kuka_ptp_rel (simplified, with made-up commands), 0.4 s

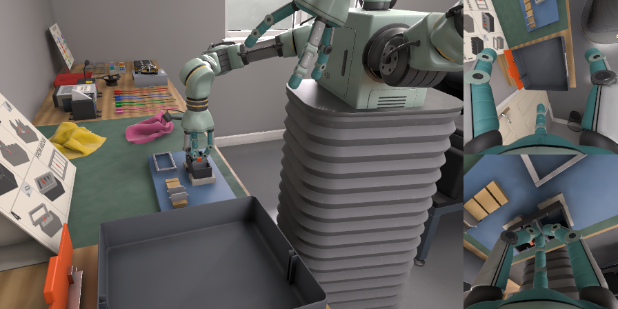R joints 74 23 -84 104 -143 113 0, 466 -62 68, 3 1 -100, -74 -67 -3, 2, tips 0 -8 146, 10 6 147, -7 3 146. L joints 3 122 38 141 -79 79 -115, 307 249 394, 40 -16 -90, -85 -43 -30, 142, tips 0 82 147, 71 -41 147, -71 -41 147. Torso joints 406. Base. Camera 489 844 513, -12 -89 -44, -99 13 1

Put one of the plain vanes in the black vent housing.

R: PTP_REL {A1 0.42, A2 -0.04, A3 0.10, A4 0.23, A5 0.26, A6 0.35, A7 0.07}
R: GRIP(11.4)
R: SET_thumb({thumb_x 0.0, thumb_y -4.7, thumb_z 0.4})
R: SET_index({index_x 3.9, index_y 3.1, index_z 0.6})
R: SET_middle({middle_x -3.0, middle_y 2.2, middle_z 0.5})
